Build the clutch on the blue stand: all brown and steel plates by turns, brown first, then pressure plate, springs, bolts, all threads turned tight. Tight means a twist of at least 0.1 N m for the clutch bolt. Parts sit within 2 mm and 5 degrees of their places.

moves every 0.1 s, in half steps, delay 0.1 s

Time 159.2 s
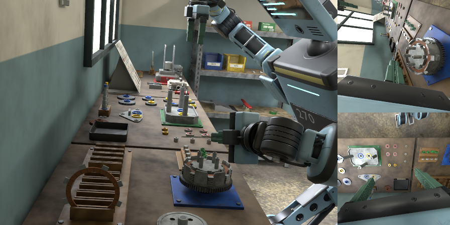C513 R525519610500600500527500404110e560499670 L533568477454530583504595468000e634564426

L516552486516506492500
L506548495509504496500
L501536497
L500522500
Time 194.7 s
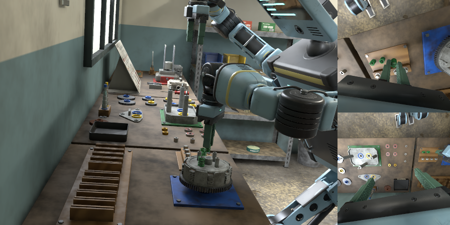C513 R525519611500600500527500404110e560499670 L536591531500600500457500410016e578543465

L500444414499480498500
L497460404500480500500
L499474399500480500500
L500486396500480500500e548492442
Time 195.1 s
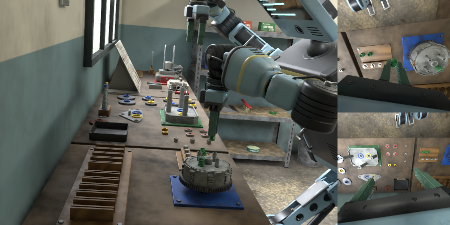C513 R525519610500600500527500404110e560499670 L536576512500600500473500404016e585537454

L498494395500480500500e548496447
L497498398500480500500e548502451
L500502410500480500500e541502461
L499502426500480500500
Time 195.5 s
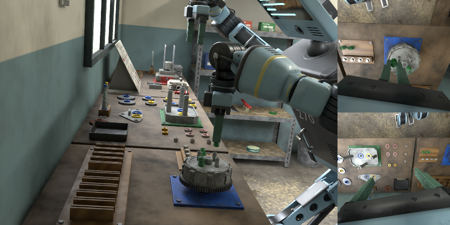C513 R525519610500600500527500404110e560500670 L536574490500600501488501401016e595537443

L498506453498480501500
L500510476497482499500
L500510491500490500500
L499506498500496500500
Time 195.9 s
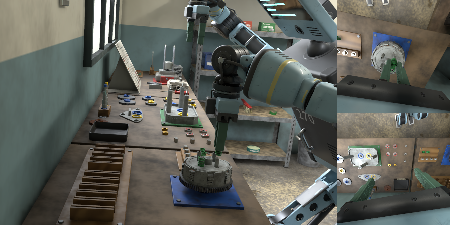C513 R525519610500600500527500404110e560499670 L537575479500600500501500400016e600537438

hold
hold
L500500500
hold
hold
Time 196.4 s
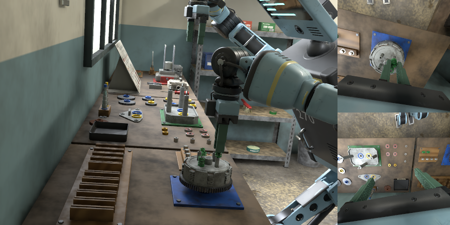C513 R525519610500600500527500404110e560499670 L536576478500600500504500400016e600538438

L500502500
L498504501
L498510501
L500514500
hold
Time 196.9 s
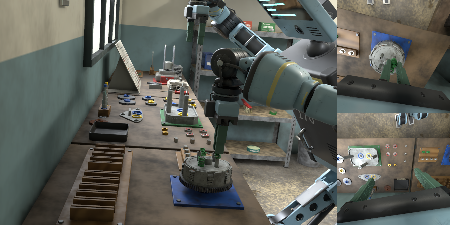C513 R525519610500600500527500404110e560499670 L536577479500600500504500400016e600538438

hold
L500500500
hold
L500502500
L500514500
L500524500
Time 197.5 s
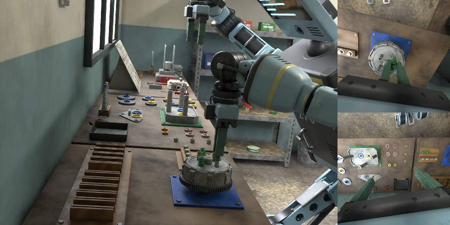C513 R525519610500600500527500404110e560499670 L536578478500600500504500400016e600539438

L500522500
L500514500
hold
L500502500500500500510
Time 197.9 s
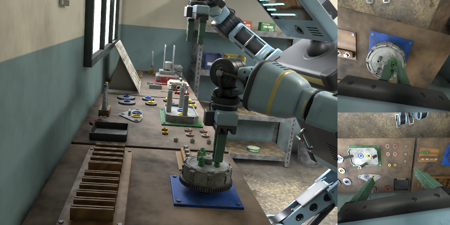C513 R525519610500600500527500404110e560499670 L536582478500600500504500400016e601541438

hold
hold
hold
hold
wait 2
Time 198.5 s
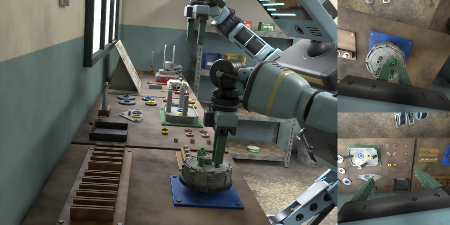C513 R525519610500600500527500404110e560499670 L536583478500600500504500400026e601541438

hold
L500498500
L500488500
L500476504
L499472527
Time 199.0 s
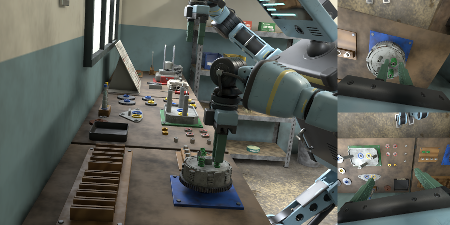C513 R525519610500600500527500404110e560499670 L536582478500600500504500400026e600541438

L501476555
L501486579e464486532
L500496595e459492539
L501502601502498499500e452494549
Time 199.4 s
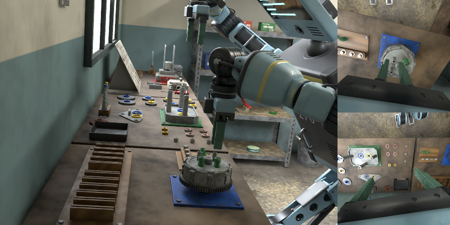C513 R525519610500600500527500404110e560499670 L536577491500600500504500400026e596538442

L501506601
L500508599
L500514599500500500500
L498520591
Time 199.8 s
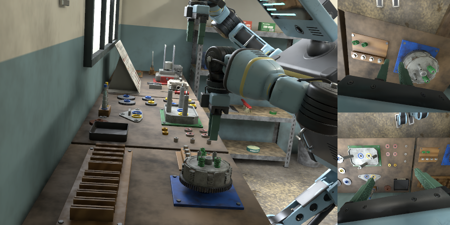C513 R525519610500600500527500404110e560499670 L536578510500600500505500400026e585538453

L499528584
L501538572e471512551
L500546566
L500552562
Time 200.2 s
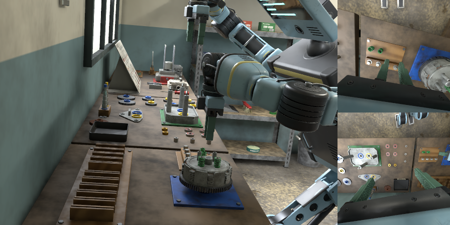C513 R525519610500600500527500404110e560499670 L536585530500600500505500400026e578540465

L499554555502498499500
L499542540
L499528527
L500514513
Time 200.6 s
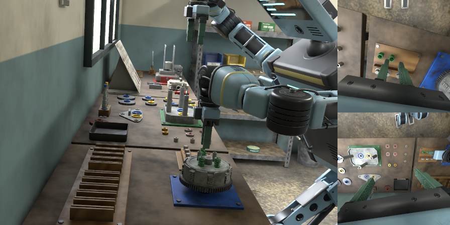C513 R525519610500600500527500404110e560499670 L535594540500600500506500400026e574546474

hold
L500500500
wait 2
L500512500
L499522498
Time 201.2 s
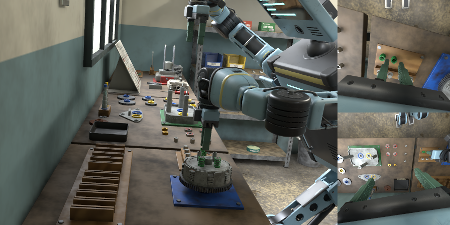C513 R525519610500600500527500404110e560499670 L535596542500600500506500400026e573547475

L499524498
L499518498
L500512500
L500506500
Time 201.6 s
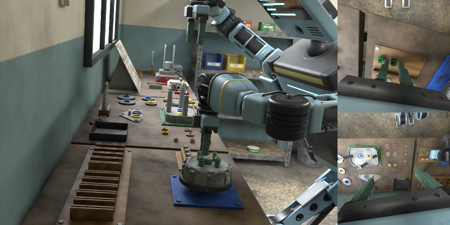C513 R525519610500600500527500404110e560499670 L535601542500600500506500400026e574549475

hold
hold
L500500500500500500474
hold
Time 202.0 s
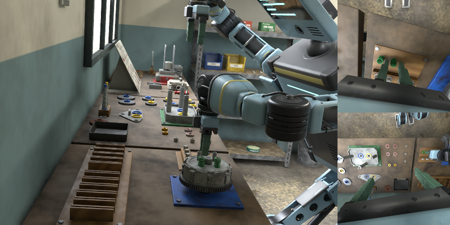C513 R525519610500600500527500404110e560499670 L535601542500600500506500400025e574550475

hold
hold
L500490500
L500472500
L498448492e499466494
